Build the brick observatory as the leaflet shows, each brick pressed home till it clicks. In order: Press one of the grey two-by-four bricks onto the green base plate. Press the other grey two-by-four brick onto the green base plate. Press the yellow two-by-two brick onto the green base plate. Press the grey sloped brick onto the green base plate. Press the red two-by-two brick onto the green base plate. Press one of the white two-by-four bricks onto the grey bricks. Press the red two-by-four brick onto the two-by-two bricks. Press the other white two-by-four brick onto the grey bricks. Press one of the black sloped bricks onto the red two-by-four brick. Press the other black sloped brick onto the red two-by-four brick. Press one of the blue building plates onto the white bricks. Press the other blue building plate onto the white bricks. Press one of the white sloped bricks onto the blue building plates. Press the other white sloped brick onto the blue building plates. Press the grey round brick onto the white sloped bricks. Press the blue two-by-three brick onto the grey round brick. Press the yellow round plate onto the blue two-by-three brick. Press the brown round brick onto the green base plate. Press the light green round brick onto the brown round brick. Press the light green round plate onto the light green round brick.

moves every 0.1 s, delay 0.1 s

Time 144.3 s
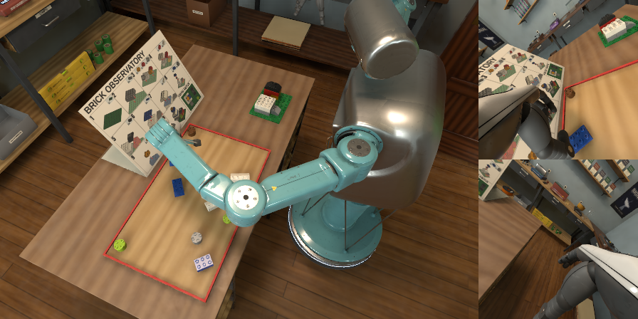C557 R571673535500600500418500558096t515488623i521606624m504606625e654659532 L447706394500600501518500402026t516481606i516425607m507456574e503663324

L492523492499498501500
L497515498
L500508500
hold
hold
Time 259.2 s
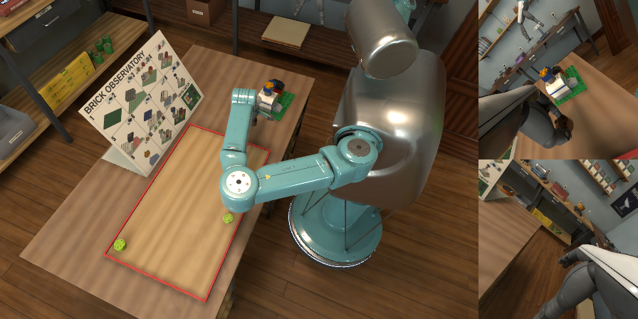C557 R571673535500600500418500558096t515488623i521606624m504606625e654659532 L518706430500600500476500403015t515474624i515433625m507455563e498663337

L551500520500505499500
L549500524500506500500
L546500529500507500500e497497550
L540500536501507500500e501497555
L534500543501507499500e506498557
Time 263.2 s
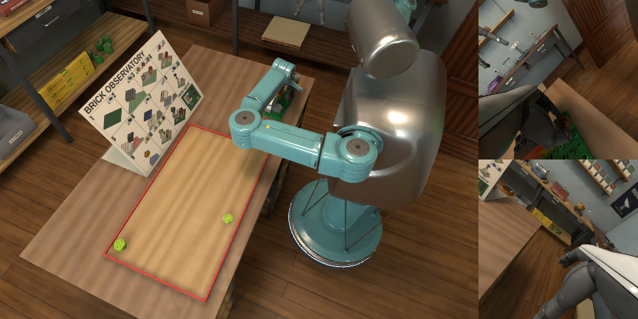C557 R571673535500600500418500558096t515488623i521606624m504606625e654659532 L552717470500600500452500412015t515474624i515433625m507455563e504669387

L500500499t500501500i500499500
L500500499499500499500t500502500i500499500
L499500500t500502500i500499500
L499498500t500503500i500498500
L500491500t500504500i500497500
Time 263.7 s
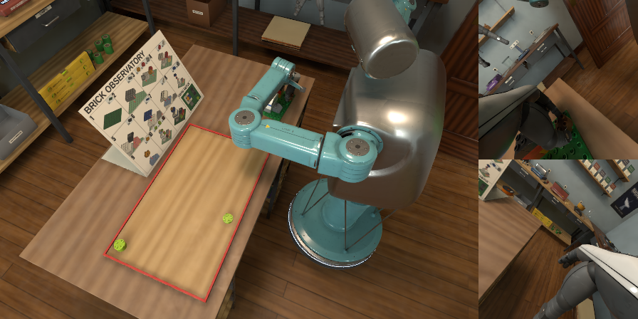C557 R571673535500600500418500558096t515488623i521606624m504606625e654659532 L552717470501600499453499412019t515477624i514430626m507455563e504669387

L500483500t500502500e499486501
L499473499m500501503
L497466495500499500500t501501500i501498500m500500506
L488471479500493500500t501502500i501497500m500500506
L478481463500486500500m500500506
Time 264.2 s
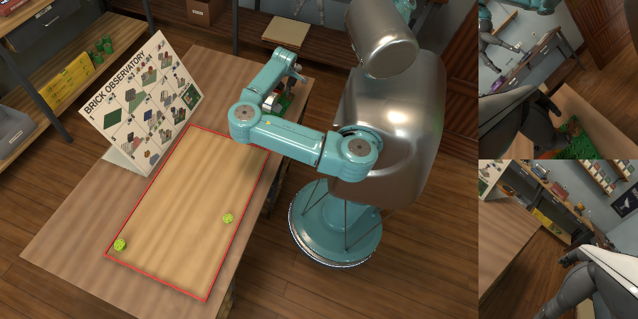C557 R571673535500600500418500558096t515488623i521606624m504606625e654659532 L549704467500600499456499410024t515480624i515427626m507456568e502661383

L472491454500483500500i500499500m500501505
L470497453500482500500m500501504e488493445
L470500453499482500500
L469500453499482500500m500500502
L468500453499483500500
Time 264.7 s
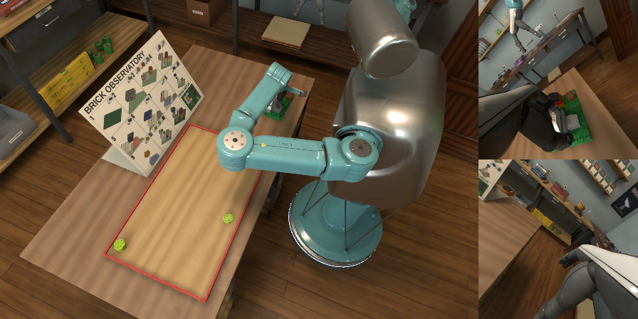C557 R571673535500600500418500558096t515488623i521606624m504606625e655659532 L534701443500600500487500401025t515481624i515425626m507457574e496658354

L468501453499483500500
L467501454499482500500
L467500455499482500500e515498444
L467500455499482500500e519498446
L466500455500483500500e524499449
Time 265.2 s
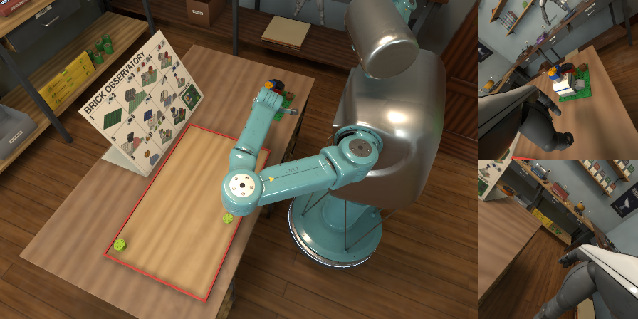C557 R571673535500600500418500558096t515488623i521606624m504606625e654659532 L516701418501600500519500402025t515481624i515425626m507457574e502658324

L465500456500483500500e527500452
L465500456499483500500
L464500457499482500500
L463500457499482500500
L463500457499483500500
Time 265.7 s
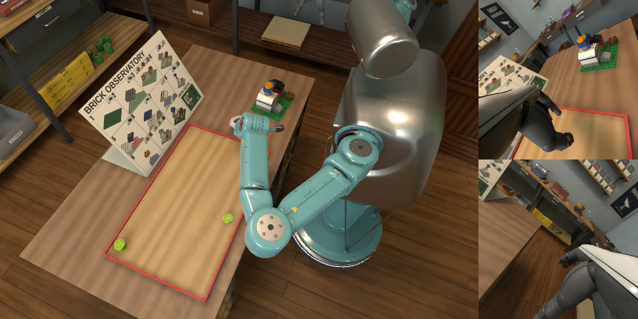C557 R571673535500600500418500558096t515488623i521606624m504606625e655659532 L497701396501600500549500413025t515481624i515425626m507457574e517659302

L463500457500483500500
L463500458500483501500
L462500459499483501500
L462501459499483500500
L461501459500483500500
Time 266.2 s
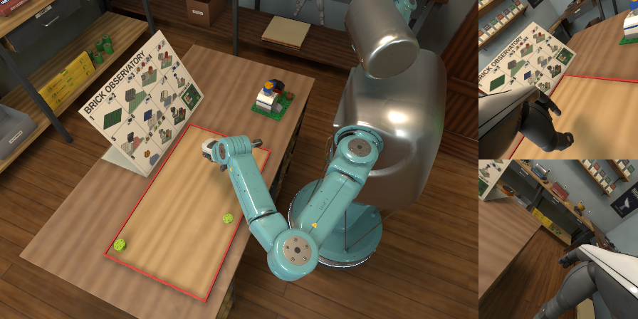C557 R571673535500600500418500558096t515488623i521606624m504606625e655659532 L477702374501600500573499432025t515481624i515425626m507457574e528659293

L461500459500483500500
L461499460499483501500
L460500461499483501500
L460500461500483500500
L459500461500483500500
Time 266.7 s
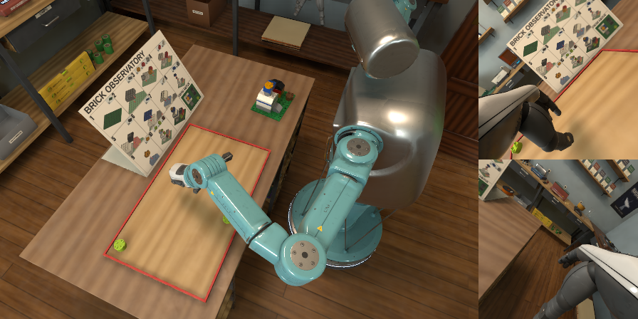C557 R571673535500600500418500558096t515488623i521606624m504606625e655659532 L456701353501600501591499458025t515481624i515425626m507457574e529659291

L459500461499483501500
L458500462499483501500e488498508
L458500463499484501500
L458500463499484501500
L458502463500484501500
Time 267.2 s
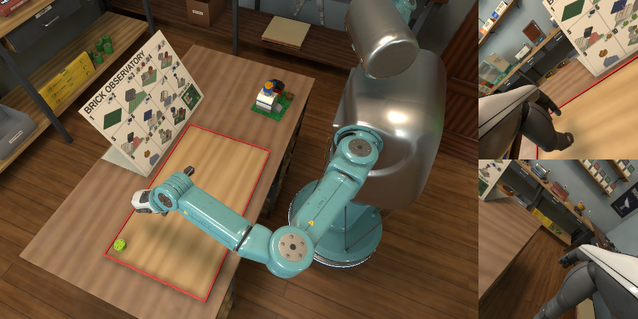C557 R571673535500600500418500558096t515488623i521606624m504606625e655659532 L434702333501600501599499486025t515481624i515425626m507457575e523659297

L457504464500483501500
L458508466499484501500
L465514473499487501500
L475518481499491501500
L486517490499495501500
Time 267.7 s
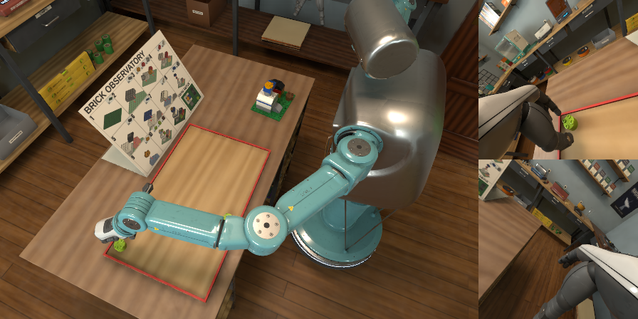C557 R571673535500600500418500558096t515488623i521606624m504606625e654659532 L416707317501600501599499511025t515481624i515425626m507457575e511661309

L494513497
L498508500
hold
hold
hold
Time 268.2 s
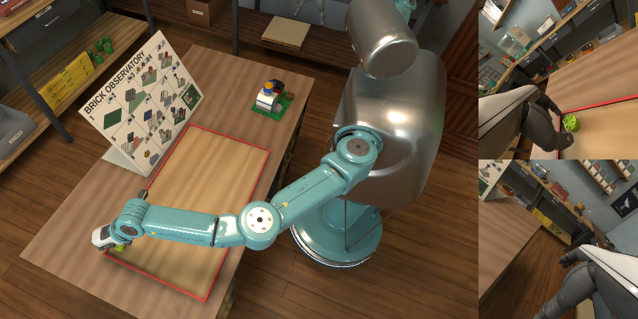C557 R571673535500600500418500558096t515488623i521606624m504606625e654659532 L414711316500600500599500513025t515481624i515425626m507457575e510663311

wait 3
L498500502
L497501504
L496501505
L497502504
L498507502
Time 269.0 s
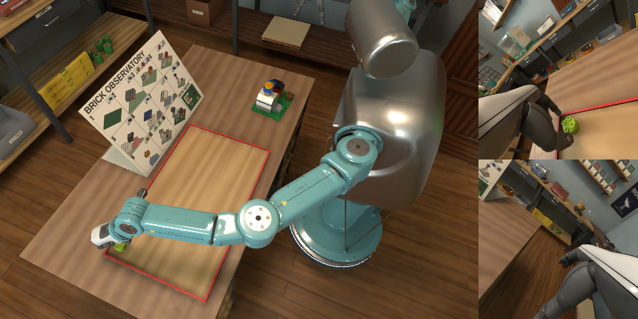C557 R571673535500600500418500558096t515488623i521606624m504606625e654659532 L413711318500600501599500513025t515481624i515425626m507457575e509663313

L500512500e500501500
L500513500
L500509500t500498500i500503500
L500507500t500492500i500509500
Lt500489500i500512500
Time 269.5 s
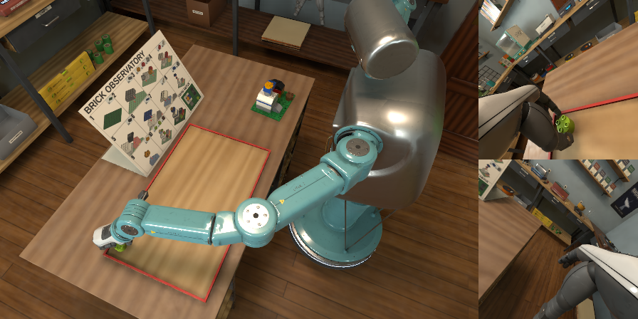C557 R571673535500600500418500558096t515488623i521606624m504606625e654659532 L413716318500600500599499513023t515480624i515427626m507457575e508664313

L500501500t500489500i500511500
Lt500499500i500503499
Lt501493498i502510497m500500498
L500501500t501486495i503517494m500500497
Lt502482495i503518494
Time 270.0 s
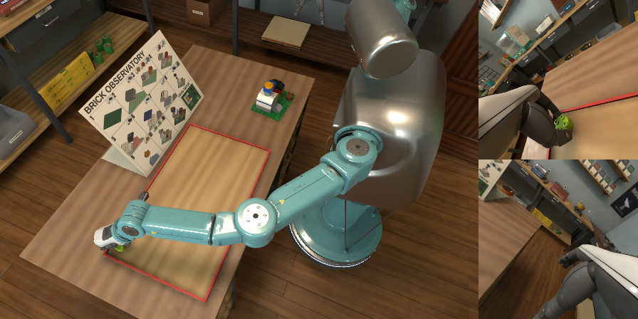C557 R571673535500600500418500558096t515488623i521606624m504606625e654659532 L413717318500600501599500513016t515476625i515434626m507457574e508664313

Lt501481495i502519494m500500497
Lm500500497
Lm500500497
Lt502481495i503518495m500500497
L500498500
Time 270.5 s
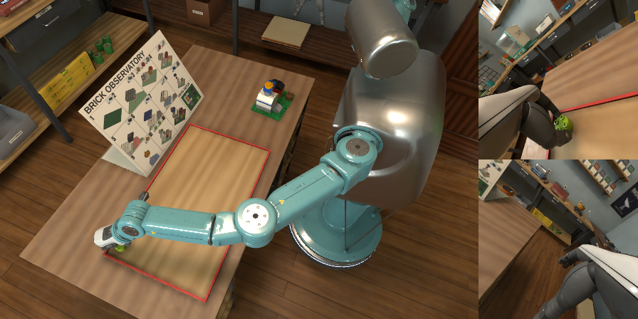C557 R571673535500600500418500558096t515488623i521606624m504606625e654659532 L413717318500600500599500513015t515475624i515434625m507457569e508664313

L500494500499501500500m500500497
L502487501
L505479503500502501500i503518494m500500497
L515477509500507500500
L530482518500514500500
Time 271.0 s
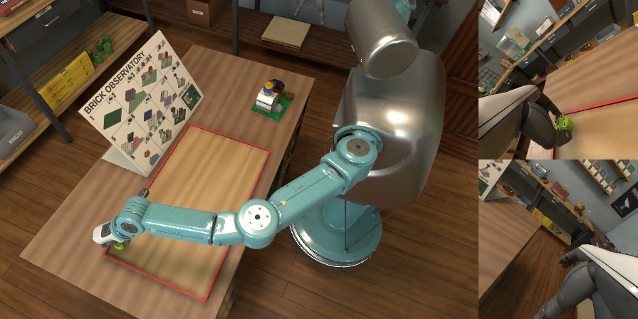C557 R571673535500600500418500558096t515488623i521606624m504606625e654659532 L414710319500600500599501510015t515475624i515434626m507456565e511661309

L542489525500518500500m500499498
L546495528500520500500
L545499529500521499500
L544501529501520498500
L544500530501520499500
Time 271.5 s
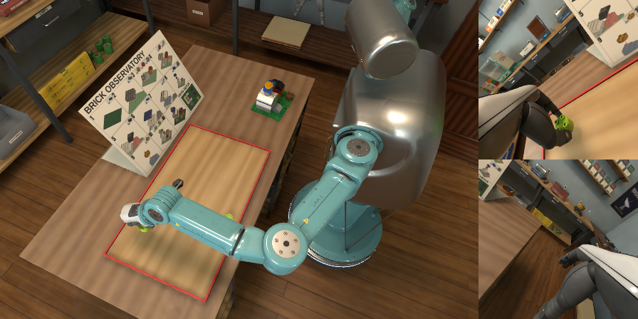C557 R571673535500600500418500558096t515488623i521606624m504606625e654659532 L435706332499600499597501477015t515475624i516435625m507455563e526660294

L545500531501521499500
L544501532501521499500
L543501533501520499500
L544501534500520499500
L544500535500521499500
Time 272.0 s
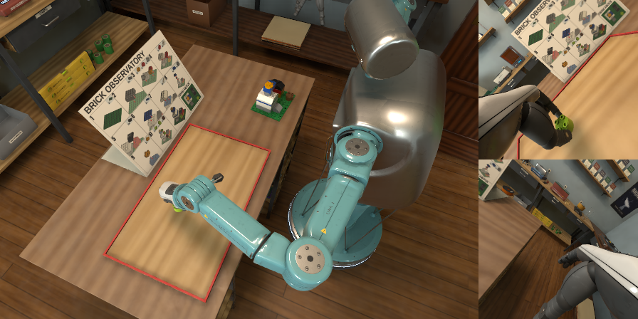C557 R571673535500600500418500558096t515488623i521606624m504606625e654659532 L458706348499600500583501444015t515475624i516435625m507455563e535659288

L543500536500521499500
L542501537501520499500
L542501537501520499500
L542500539501520499500
L542500540500520499500
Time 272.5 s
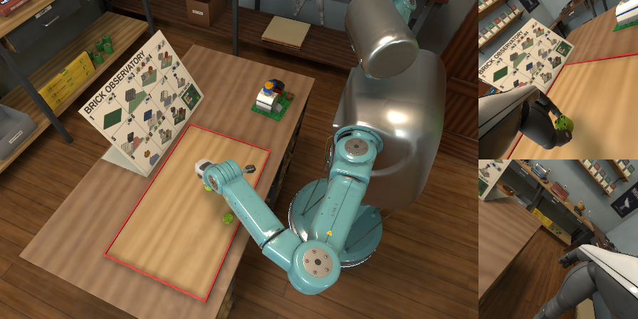C557 R571673535500600500418500558096t515488623i521606624m504606625e654659532 L481706366499600500558501418015t515475624i516435625m507455563e535659288

L541501541500520499500
L540501541500520499500e477500514
L539500542500519499500
L538499543501519500500
L538501544501518499500
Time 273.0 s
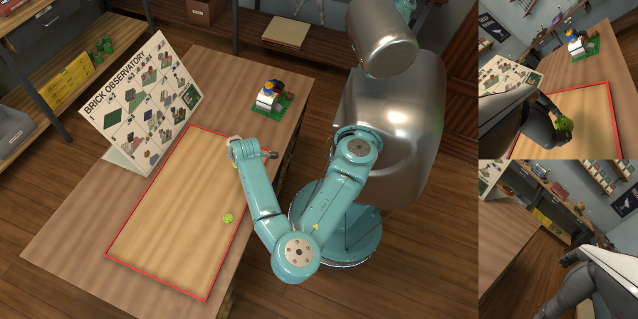C557 R571673535500600500418500558096t515488623i521606624m504606625e654659532 L502706388499600499526500403015t515475624i516435625m507455563e523660296

L537500545500518499500
L536500546500517500500e462501543
L534500546501516500500e465500548
L533500547501516500500e467501553
L532500548500515499500t503480495e470502559
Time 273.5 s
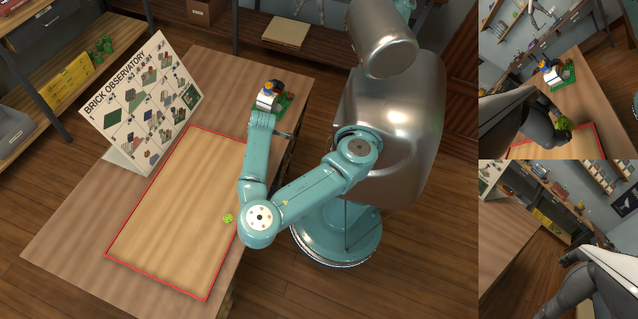C557 R571673535500600500418500558096t515488623i521606624m504606625e654659532 L521706412500600500495500400015t515475624i516435625m507455563e504661320

L531500549500515500500e475501561
L529499549501514500500e483501564
L529499549501513500500e488501562
L528500550501512500500e494501563
L526501552501511500500e500501563
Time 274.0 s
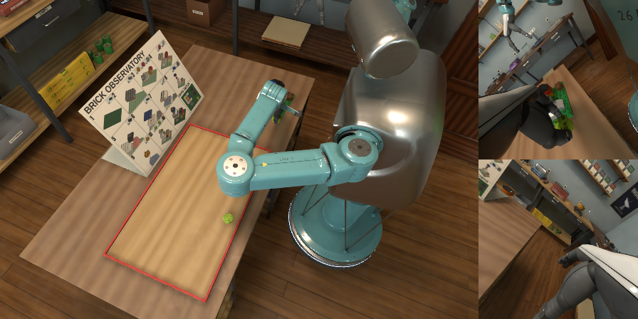C557 R571673535500600500418500558096t515488623i521606624m504606625e654659532 L537706437500600500469499405015t516475624i516434626m507455563e496661354

L524500552501510500500e505501560
L523500552501509500500e510501558
L520501549501507500500
L516503543501504500500
L511507531501502500500
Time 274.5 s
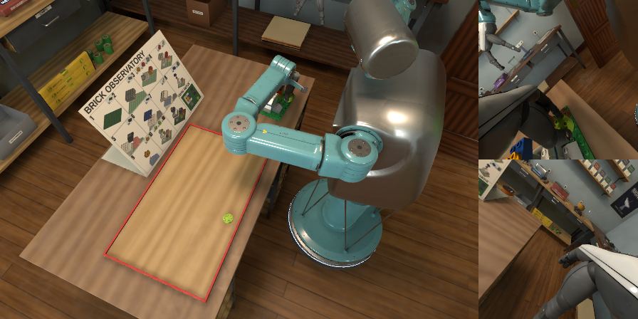C557 R571673535500600500418500558096t515488623i521606624m504606625e654659532 L550707464500600500454500411015t516475624i516434626m507455563e502662383

L505511516
L500510505
hold
hold
L500500500
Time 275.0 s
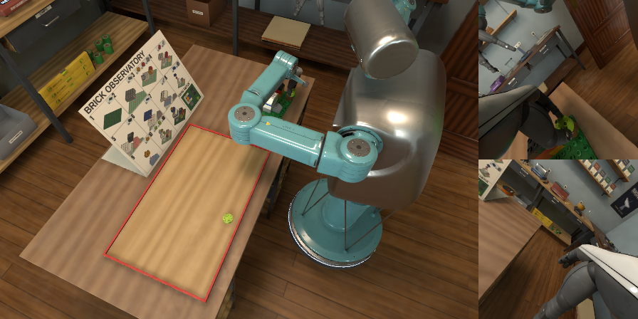C557 R571673535500600500418500558096t515488623i521606624m504606625e654659532 L552710470500600500453500412015t516475624i516434626m507455563e504664387

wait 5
L499500500499502500500
L498501500499503500500
L499502501
L500503501500501500500
L500504502
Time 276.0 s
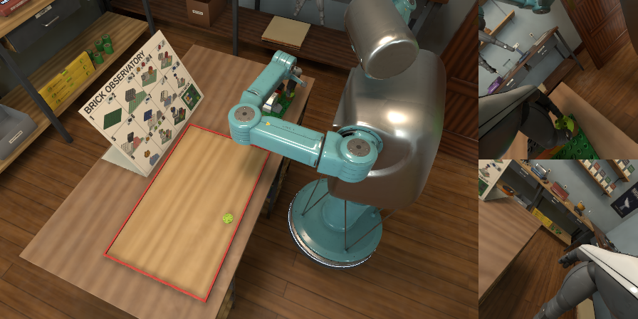C557 R571673535500600500418500558096t515488623i521606624m504606625e654659532 L552711470500600500451500413015t516475624i516434626m507455563e504665387

L499505502
L499505501
L500505500
L500505500t501481495
hold
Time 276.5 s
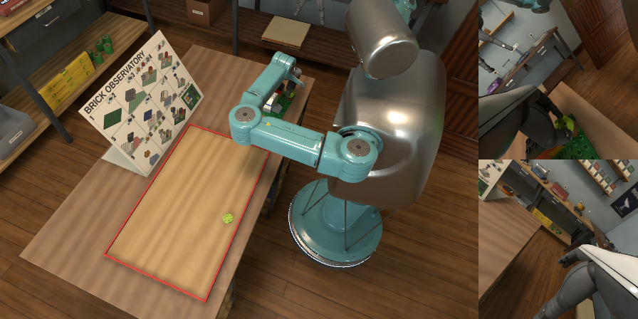C557 R571673535500600500418500558096t515488623i521606624m504606625e654659532 L552712471500600500451500413015t516475624i516435625m507455563e504666387

hold
L499506500t501475492i503522492
L499508500t501473491i503524491
L500509500t502473491
L499508500i504524491
L499508500
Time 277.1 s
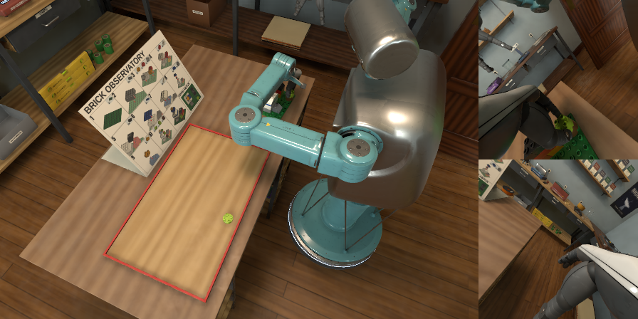C557 R571673535500600500418500558096t515488623i521606624m504606625e654659532 L552713471500600500451500413015t516475624i515435625m507455563e504666387

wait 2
L499504500t501486497i502512497
L500500500499500499500t500499500i500500501
L500500500t500501500i500499500
Lt500502500i500499500
L500500500t500502500i500499499
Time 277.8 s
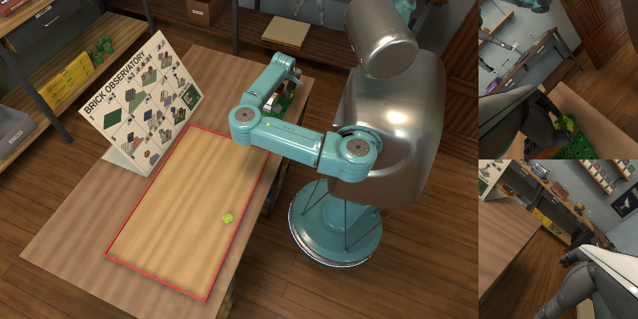C557 R571673535500600500418500558096t515488623i521606624m504606625e654659532 L552713470500600499450500413018t516477624i515433626m507455563e504666387

L499498500t500502500i500498500
L499495500t500504500i500494500m500501504
L500491500t499502500m500502507
L500486500m499501509e499489499
L500483500
